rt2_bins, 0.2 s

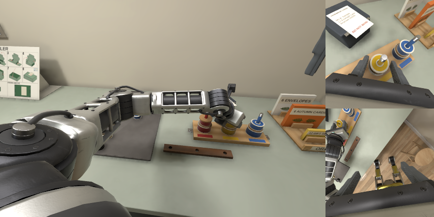R 399 14 381, 0 0 -100, 0 -100 0, 110. L 618 226 72, 70 -3 -71, -5 -100 0, 58. Base. Head 48 34. Camera 100 65 448, 56 61 -56, 74 -67 0

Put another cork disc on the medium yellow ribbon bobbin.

0 128 128 128 128 128 128 0 115 129 147 128 128 128 120 128 128 128 128 128
